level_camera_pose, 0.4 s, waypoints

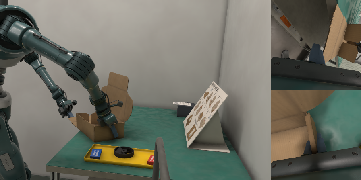R -71 465 1273, 39 89 24, 53 0 -85, 9. L -330 512 1573, 59 64 -49, 34 -75 -56, 0. Base. Camera 1251, 1 19 98, 100 -6 0
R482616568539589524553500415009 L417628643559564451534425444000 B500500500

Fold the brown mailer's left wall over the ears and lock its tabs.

R482618568540588525553500415005 L430625650560562450534423445000
